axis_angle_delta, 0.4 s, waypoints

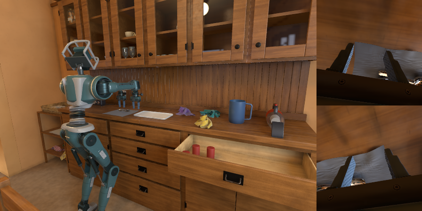R 579 -62 220, 0 0 -100, 0 -100 0, 58. L 569 144 219, 0 0 -100, 1 -100 0, 58. Base. Camera -770 -1289 599, 80 56 -20, 57 -82 -3

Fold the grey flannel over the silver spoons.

right position: -0.2 0.4 -2.2; rotation: -0.03 -0.08 1.00 0.5
left position: -0.3 -0.5 -2.1; rotation: -0.05 -0.09 -0.99 0.2
base: 0.0 0.0 0.0
